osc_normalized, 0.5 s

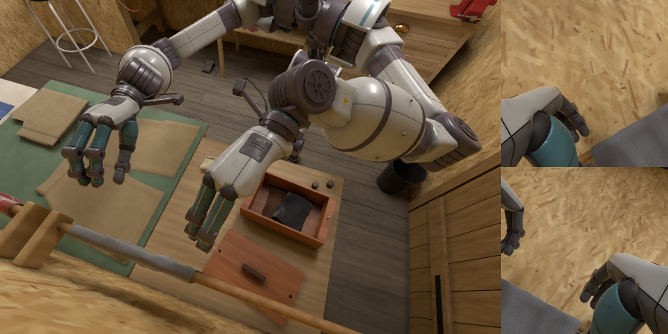R 967 25 1285, 75 45 -48, 44 19 88, 48, tips 21 24 153, 30 92 154, 6 92 154. L 921 249 1315, 61 -2 -79, -78 -16 -60, 44, tips 21 -26 153, 30 -90 154, 6 -90 155. Camera 974 356 1690, -40 -27 -88, -59 81 2

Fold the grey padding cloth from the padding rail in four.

[0.128, 0.070, 0.074, 0.068, -0.055, -0.052, 0.19, 0.000, 0.000, 0.000, 0.000, 0.000, 0.000, 0.000, 0.000, 0.000, 0.173, 0.002, 0.037, -0.062, -0.062, 0.107, 0.26, 0.000, 0.000, 0.000, 0.000, 0.000, 0.000, 0.000, 0.000, 0.000]
